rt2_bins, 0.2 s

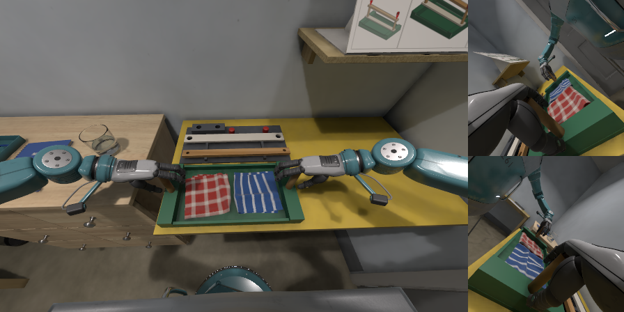R 399 -175 74, 8 42 -90, 16 89 43, 68, tips 15 5 125, 21 88 125, 4 88 126. L 400 175 74, 8 -42 -90, -15 89 -43, 69, tips 15 -5 124, 21 -89 125, 5 -88 125. Base. Head -2 52. Camera 181 -3 478, 62 -2 -79, -4 -100 0

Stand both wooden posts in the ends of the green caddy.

0 128 128 131 128 128 128 90 128 131 128 128 123 129 128 128 128 128 128 131 128 128 128 89 128 123 128 128 132 128 128 128 128 128 128 128 128 128
